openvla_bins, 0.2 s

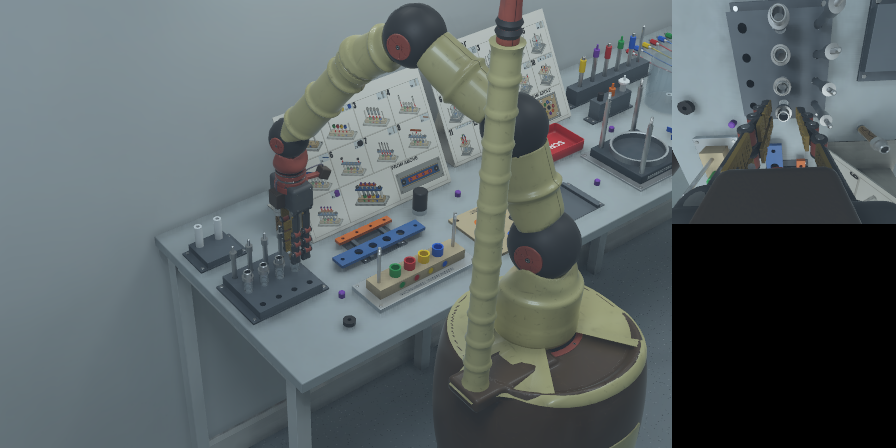R -90 51 2249, 1 81 59, -59 -47 65, 35. Base. Camera 1460, -1 -81 -59

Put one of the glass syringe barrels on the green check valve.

128 135 133 128 128 128 68 128 128 128
